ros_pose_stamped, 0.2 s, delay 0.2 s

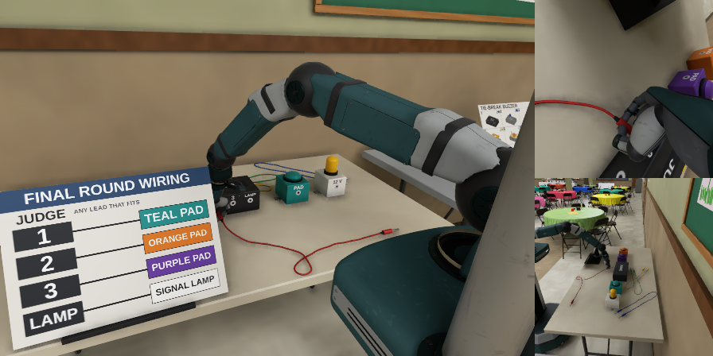R 697 212 33, 32 -51 -80, 7 86 -51, 2, tips 17 34 106, 19 57 108, 7 45 62. Base. Camera -181 433 583, 84 -35 -41, -37 -93 4
pose: {position: {x: 0.6967, y: 0.2118, z: 0.0328}, orientation: {x: -0.010, y: 0.949, z: -0.268, w: 0.164}}
gripper: {position: 0.0018}
thumb: {thumb_x: 0.0173, thumb_y: 0.0343, thumb_z: 0.1061}
index: {index_x: 0.0190, index_y: 0.0570, index_z: 0.1078}
middle: {middle_x: 0.0065, middle_y: 0.0452, middle_z: 0.0624}
base: {forward: 0.0000, left: 0.0000, turn_left: 0.000}

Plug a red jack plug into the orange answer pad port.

pose: {position: {x: 0.6898, y: 0.1883, z: 0.0328}, orientation: {x: 0.087, y: 0.951, z: -0.244, w: 0.170}}
gripper: {position: 0.0000}
thumb: {thumb_x: 0.0181, thumb_y: 0.0423, thumb_z: 0.1019}
index: {index_x: 0.0204, index_y: 0.0482, index_z: 0.1026}
middle: {middle_x: 0.0066, middle_y: 0.0444, middle_z: 0.0622}
base: {forward: 0.0000, left: 0.0000, turn_left: 0.001}
